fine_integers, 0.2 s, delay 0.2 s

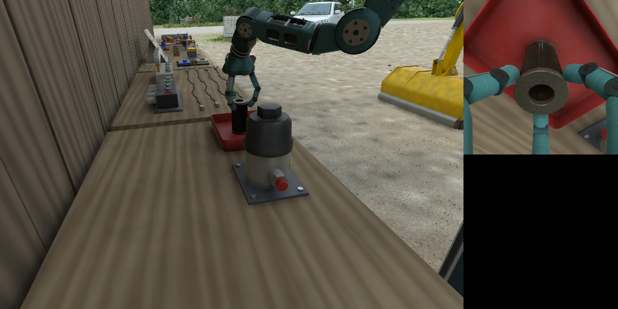R 572 88 108, 0 0 -100, -95 33 0, 53, tips 0 -34 152, 31 18 153, -30 17 153. Base. Camera 13 728 364, 60 -65 -47, -74 -67 -3
57172,8772,10781,-18223,25571,-27,5314,0,-3443,15202,3078,1777,15310,-2999,1731,15296,0,0,0

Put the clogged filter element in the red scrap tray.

57152,8851,13761,-18432,25424,-26,8439,0,-5430,15210,4459,2603,15265,-4488,2611,15252,0,0,-1
